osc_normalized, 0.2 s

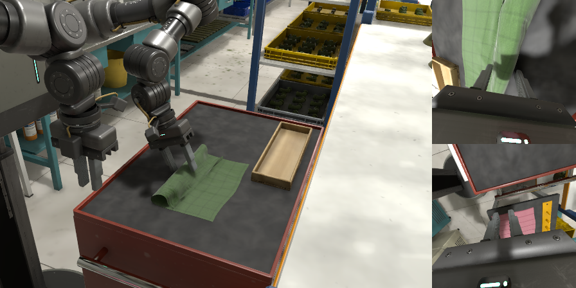R 450 -115 143, 1 0 -100, 100 4 1, 20. L 497 166 26, 43 1 -90, -90 -4 -43, 49. Base. Camera 905 -576 596, -34 79 -51, 90 42 5

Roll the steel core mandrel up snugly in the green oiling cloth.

[0.002, -0.002, 0.002, 0.000, 0.000, 0.000, 0.64, -0.005, -0.001, -0.006, 0.001, 0.014, -0.001, 0.83, 0.000, 0.000, 0.000]
